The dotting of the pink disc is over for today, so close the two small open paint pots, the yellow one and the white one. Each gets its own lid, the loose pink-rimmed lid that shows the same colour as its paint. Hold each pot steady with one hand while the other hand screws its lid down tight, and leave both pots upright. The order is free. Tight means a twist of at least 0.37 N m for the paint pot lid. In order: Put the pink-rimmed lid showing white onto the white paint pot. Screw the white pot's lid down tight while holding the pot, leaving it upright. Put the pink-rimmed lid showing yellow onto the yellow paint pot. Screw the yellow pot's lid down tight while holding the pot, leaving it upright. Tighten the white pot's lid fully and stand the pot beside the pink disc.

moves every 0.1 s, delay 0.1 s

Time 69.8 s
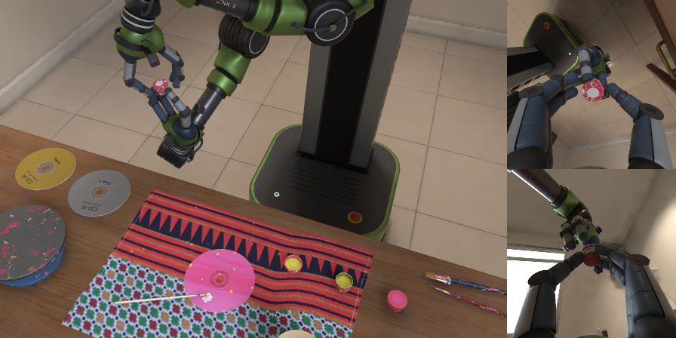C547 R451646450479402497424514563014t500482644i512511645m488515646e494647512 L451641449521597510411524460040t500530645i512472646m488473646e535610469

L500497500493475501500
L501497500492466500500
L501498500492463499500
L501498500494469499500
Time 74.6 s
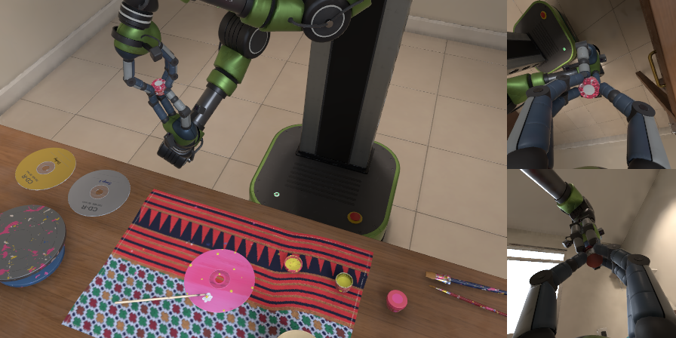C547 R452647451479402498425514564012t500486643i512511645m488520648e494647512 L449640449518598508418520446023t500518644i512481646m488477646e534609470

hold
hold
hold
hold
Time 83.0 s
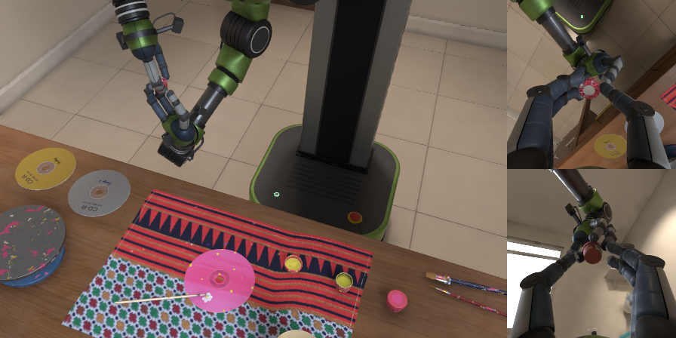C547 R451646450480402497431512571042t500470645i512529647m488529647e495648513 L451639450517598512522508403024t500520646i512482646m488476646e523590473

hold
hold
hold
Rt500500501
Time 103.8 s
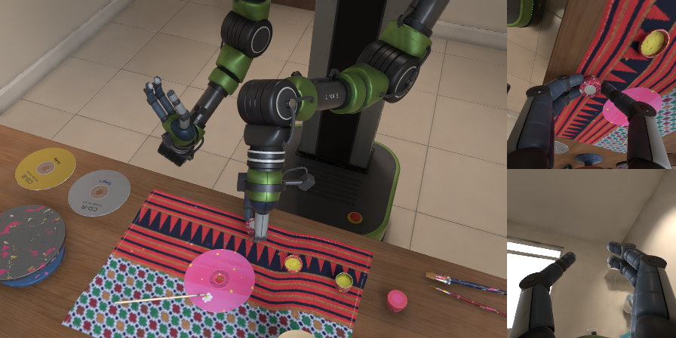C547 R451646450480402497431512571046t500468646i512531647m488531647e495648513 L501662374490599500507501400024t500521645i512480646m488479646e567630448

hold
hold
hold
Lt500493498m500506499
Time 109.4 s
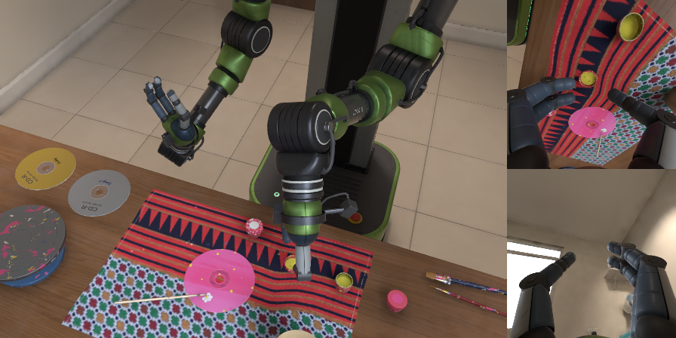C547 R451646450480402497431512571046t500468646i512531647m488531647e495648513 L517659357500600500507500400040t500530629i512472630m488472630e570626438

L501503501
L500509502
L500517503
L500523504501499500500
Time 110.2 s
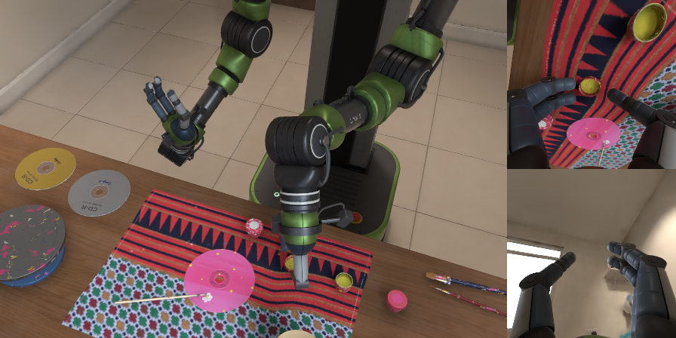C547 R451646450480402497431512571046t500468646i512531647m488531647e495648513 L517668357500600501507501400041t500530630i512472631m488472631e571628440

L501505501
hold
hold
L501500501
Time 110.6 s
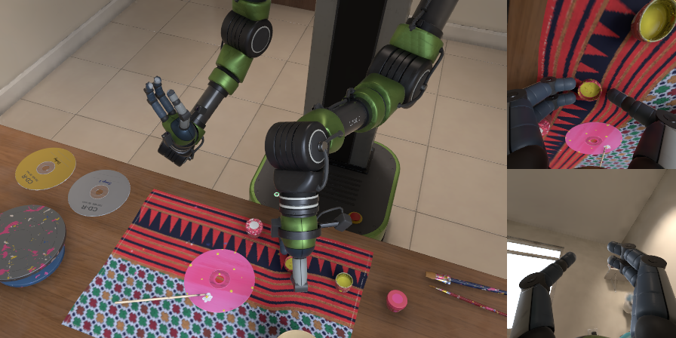C547 R451646450480402497431512571046t500468646i512531647m488531647e495648513 L517669357500600500507500400040t500529629i512472631m488472631e571628440

L501499501
hold
hold
L501499501t500496501i500504500m500504500
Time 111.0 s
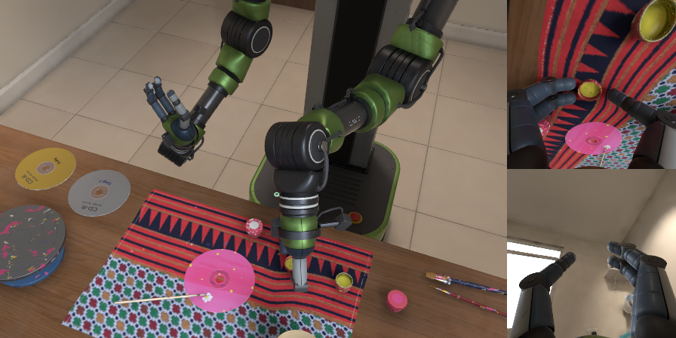C547 R451646450480402497431512571046t500468646i512531647m488531647e495648513 L517669357500600500507500400041t500529629i512472631m488472631e571628440

Lt500495500i500505500m500505500
Lt500495500i500505500m500505500
Lt500495500i500505500m500505500
Lt500495500i500505500m500505500
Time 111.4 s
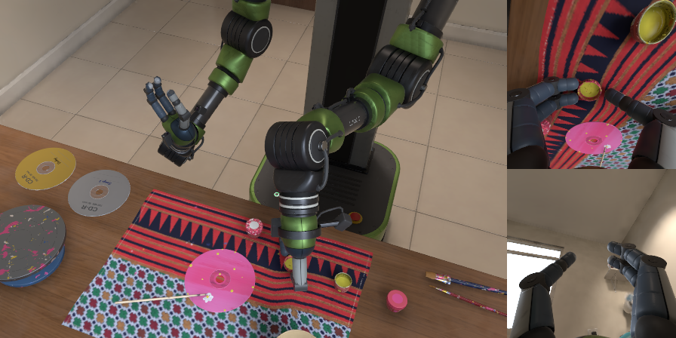C547 R451646450480402497431512571046t500468646i512531647m488531647e495648513 L517669357500600500507500400032t500525630i512476631m488476631e571628440

Lt500495500i500505500m500505500
Lt500499500i500505500m500505500
Lt500498499i500502499m500502499
Lt500495497i500503498m500503498
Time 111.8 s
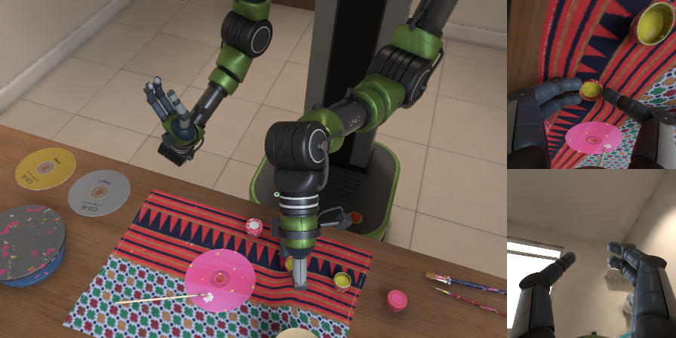C547 R451646450480402497431512571046t500468646i512531647m488531647e495648513 L517669357500600500507500400026t500523630i512480631m488480631e571628440

hold
Lt500495498
hold
hold
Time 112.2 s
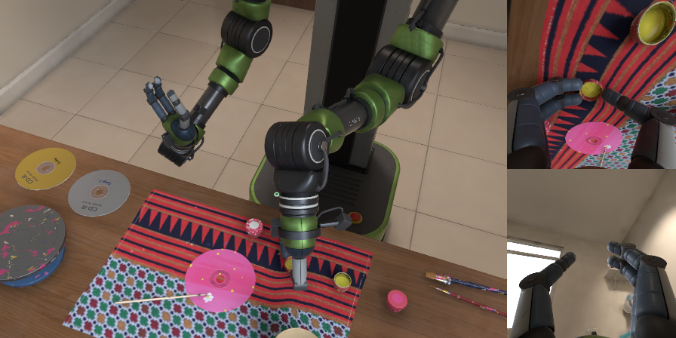C547 R451646450480402497431512571046t500468646i512531647m488531647e495648513 L517669357500600500507500400024t500522629i512480630m488480630e571628440

hold
R502498501500500501500
R507495504500501504500
R514489507500503509500
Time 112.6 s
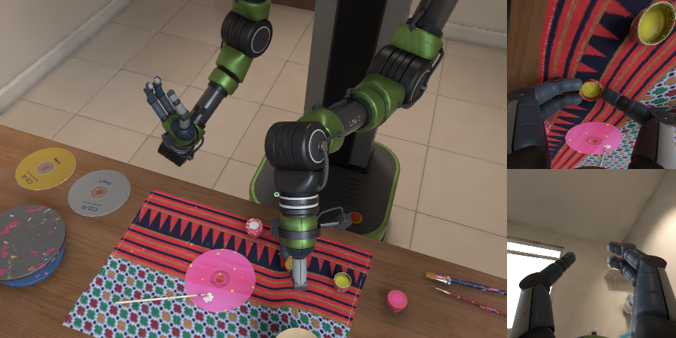C547 R451646450480402497431512571046t500468646i512531647m488531647e496648514 L517669357500600500507500400024t500522629i512480630m488480630e571628440

R525480511500505518500 L501497501
R535471514500508526500 L501494501
R540465512500510532500 L501488501
R542463508500511535500 L501481501
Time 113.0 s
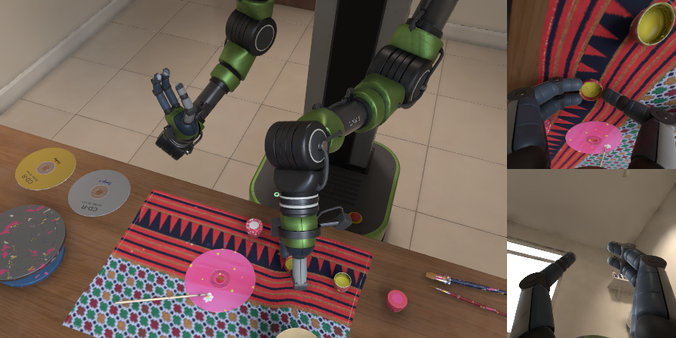C547 R459640453498400498434499575046t500468646i512531647m488531647e501649520 L517668358500600500507500400024t500521629i512480630m488480630e571628440

R539462502499511537500 L501471501500500502500
R536463496498511538500 L500463502501499504500
R532463489496510538500 L500458505502498511500
R529464483495509538500 L499456509505496519500
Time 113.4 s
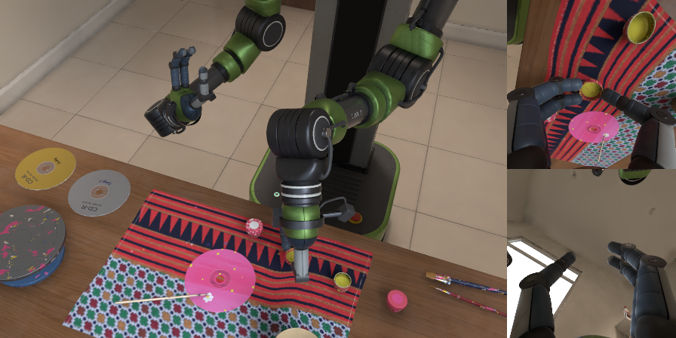C547 R472629453536407496448477582046t500468646i512531647m488531647e505649523 L517660358498600501508501400024t500521629i512480630m488480630e570627439

R526464477493508538500 L498456513508495527500
R524465473492507538500 L497456515512495531500
R521466469491508537500 L495456517516496533500
R518468467490510536500 L494456518519497533500
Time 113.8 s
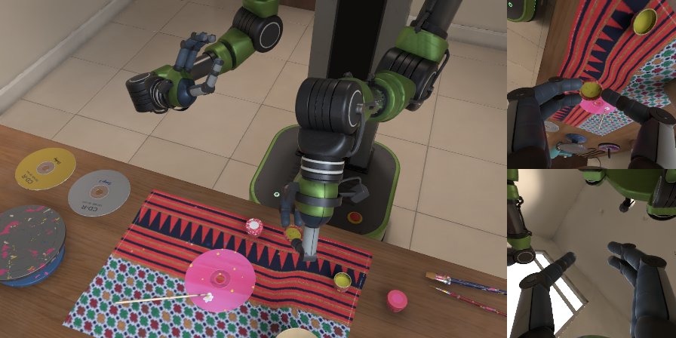C547 R480618446569428498467465588046t500468646i512531647m488531647e500649519 L515646361471595508511512401024t500521629i512480630m488480630e576628437

R515470468490514534500 L494458519523499531500
R513472469489518532500 L494460520526501529500
R511475470489522529500 L494464519529503526500
R510477470488524528500 L493468518531504523500
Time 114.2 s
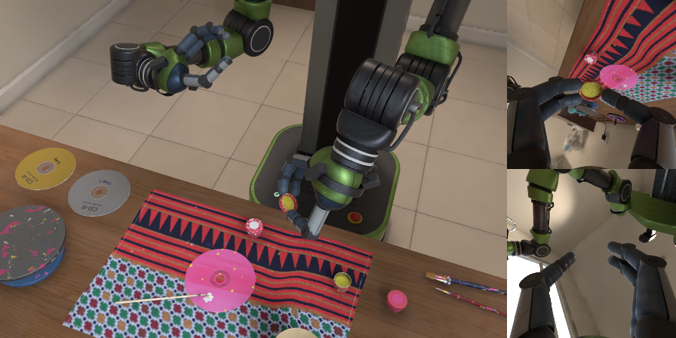C547 R485610436590457492493467594046t500468646i512531647m488531647e495648514 L512634368443577528504538407024t500521629i512480630m488480630e580627432

R510480470487524527500 L493472517534505520500
R511483469487524527500 L493476517535506518500
R511486467486524527500 L494479516536506515500
R512489465486525527500 L494483515537507513500
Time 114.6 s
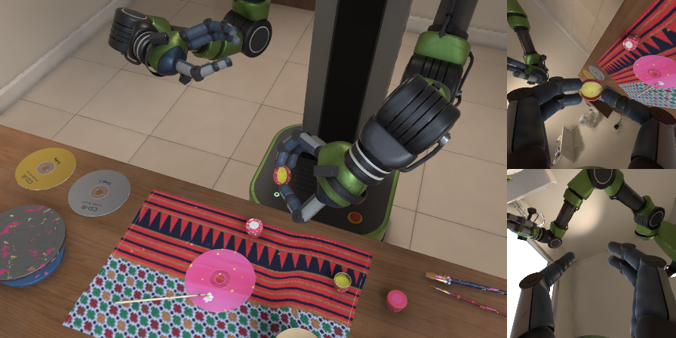C547 R488605426595482473524482595046t500468646i512531647m488531647e495648514 L509625374431549554489567426024t500521629i512480630m488480630e582623426

R514493462486524527500 L494485514537507511500
R515497460486524527500 L494488514537507510500
R516502457486523528500 L494491514537507509500
R516508455486523529500 L494493513537507508500
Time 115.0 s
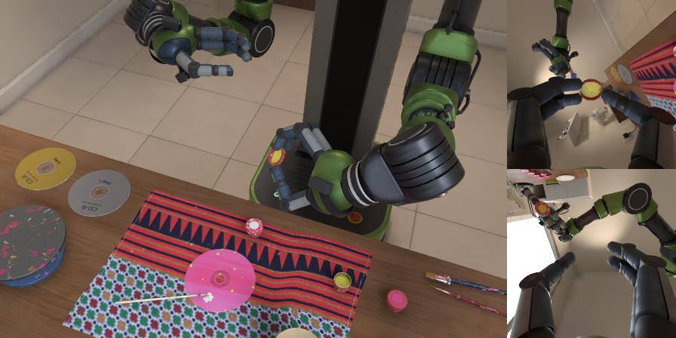C547 R492604413587503451549507587046t500468646i512531647m488531647e498648514 L507620378432515572476588459024t500521629i512480630m488480630e582619422

R517515454487522530500 L495494512535507506500
R517521455489520529500 L495495511530506505500
R515522461491517525500 L497497508522505503500
R512520469494513520500 L498498506514503502500
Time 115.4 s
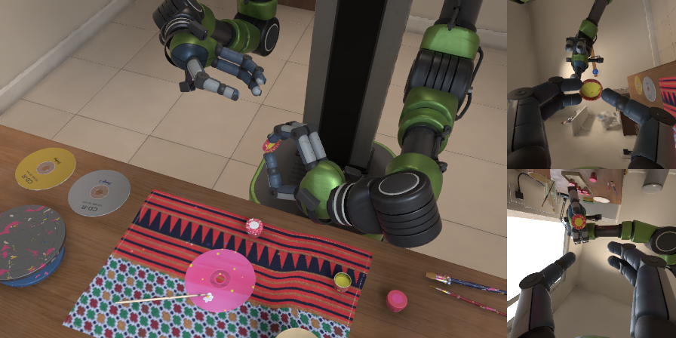C547 R496609398570520431561535572046t500468646i512531647m488531647e502649515 L506617382438484577468595494024t500521629i512480630m488480630e580615419

R508513481496508513500
R505507490
R502502497499502503500
hold
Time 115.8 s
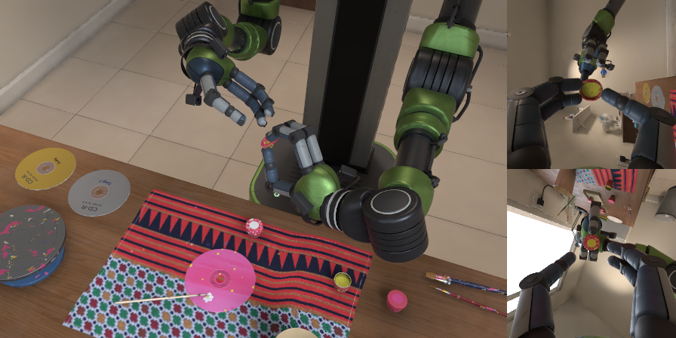C547 R498613392560526425561546565046t500468646i512531647m488531647e503649516 L505617383439476576467594503024t500521629i512480630m488480630e580615419

hold
hold
hold
hold
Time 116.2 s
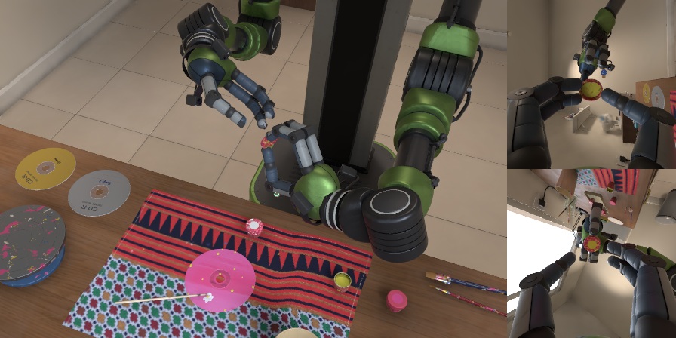C547 R498613391559527424561547564046t500468646i512531647m488531647e503649516 L505617383439476576467594503024t500521629i512480630m488480630e580615419

R500500501
L500500502
hold
hold
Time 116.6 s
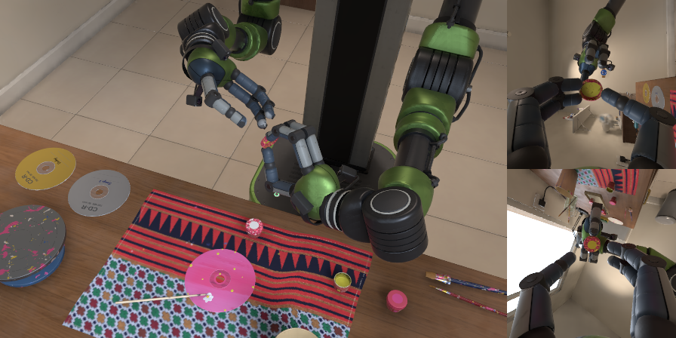C547 R498613391559527424561547564046t500468646i512531647m488531647e503649516 L505617383439476576467594503024t500521629i512480630m488480630e580615419

hold
R503501497
R507503493
R511504487501499500500
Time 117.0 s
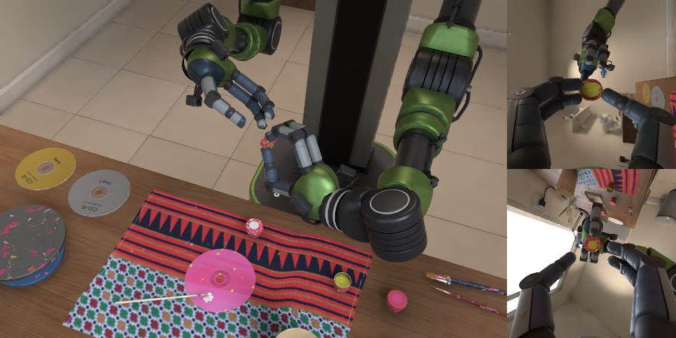C547 R499614391559527424561547564046t500468646i512531647m488531647e503649515 L505617383439476576467594503024t500521629i512480630m488480630e580615419

R514505483
R514505483
R513505485
R509503490500500501500
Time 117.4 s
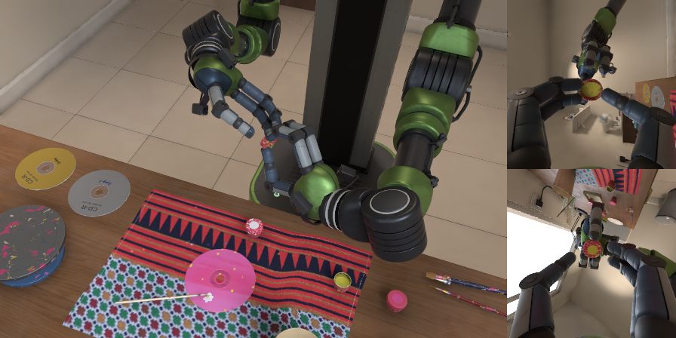C547 R502615386560527425560546565046t500468646i512531647m488531647e502648512 L505617383439476576467594503024t500521629i512480630m488480630e580615419

R506502494
hold
hold
hold
